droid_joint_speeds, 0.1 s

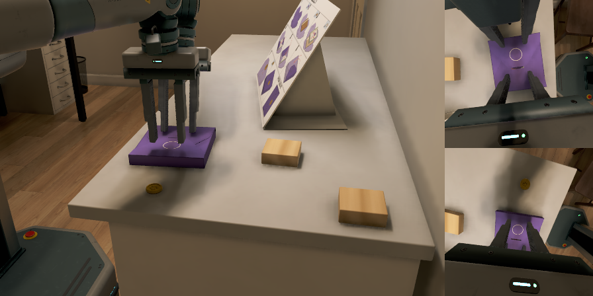R joints 93 39 -92 105 92 -90 -28, 596 -193 878, 0 0 -100, -100 -6 0, 44. L joints 117 3 -131 94 -52 36 158, 591 -99 856, 2 -31 -95, -100 -5 0, 50. Torso joints 605. Base. Camera 848 -934 1224, -17 88 -44, 98 18 -2

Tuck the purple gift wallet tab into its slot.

[0.28, 0.04, -0.09, 0.00, 0.23, -0.03, 0.00, 0.66, 0.17, 0.11, 0.13, 0.04, 0.13, 0.24, -0.06, 0.61, -0.025, 0.000, 0.000, 0.00]
